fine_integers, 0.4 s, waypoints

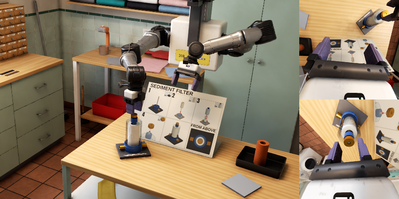R 703 -91 224, 0 0 -100, -97 24 0, 46. L 582 103 341, 49 -11 -87, -21 -98 0, 94. Base. Camera 2103 528 911, -86 -34 -38, -38 92 5
70253,-9085,22438,-19355,24708,-12,4550,58242,10252,34126,29644,-3139,7946,9398,0,0,0

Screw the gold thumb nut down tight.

67566,-9598,27663,-19615,22627,-1259,9400,58249,10245,34098,29644,-3138,7940,9400,0,-11,0
